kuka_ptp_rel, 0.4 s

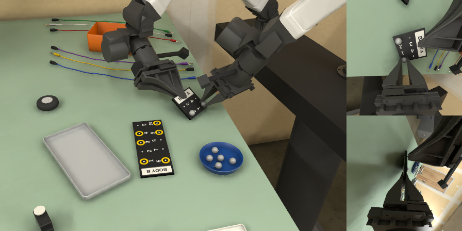R joints 12 53 74 50 30 -6, 447 -67 34, -16 86 -49, -25 45 86, 5. L joints 47 25 114 11 83 -112, 400 -33 24, 25 -44 -86, 27 -82 50, 13. Camera 776 644 563, -32 -73 -60, -93 38 3

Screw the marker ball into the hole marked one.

R: GRIP(0.0)
L: PTP_REL {A1 0.39, A2 1.44, A3 -5.30, A4 3.70, A5 -0.11, A6 29.76}
L: GRIP(25.6)
